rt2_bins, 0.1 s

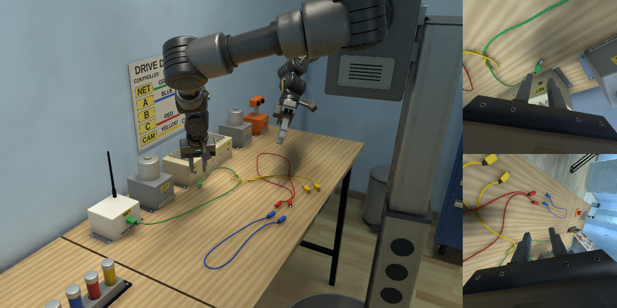R 294 -88 177, -2 72 -69, -31 65 69, 36. L 541 53 85, 16 -29 -94, 86 50 -1, 30. Base. Camera 12 1101 681, 33 -84 -42, -93 -36 0

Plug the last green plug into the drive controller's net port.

0 128 128 128 128 128 128 171 129 128 121 128 128 128 185 128 128 128
